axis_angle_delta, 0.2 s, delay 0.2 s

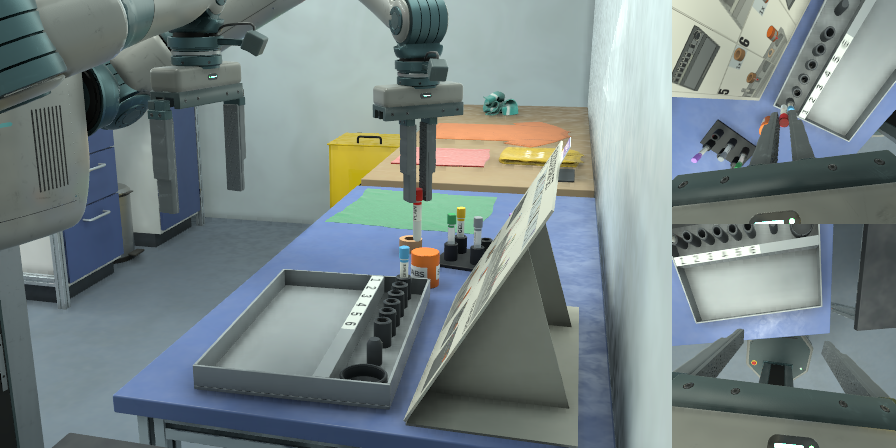R 441 24 230, 0 0 -100, 0 -100 0, 128. L 620 316 184, 0 1 -100, -63 -78 -1, 15. Base. Camera 1104 -783 472, -48 84 -27, 87 49 -1

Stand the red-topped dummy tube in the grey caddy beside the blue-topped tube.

right position: 0.0 0.0 0.0; rotation: 0.58 -0.81 0.02 0.1
left position: -1.1 -3.4 -4.9; rotation: -0.94 0.32 -0.10 0.6; gripper: 1.1
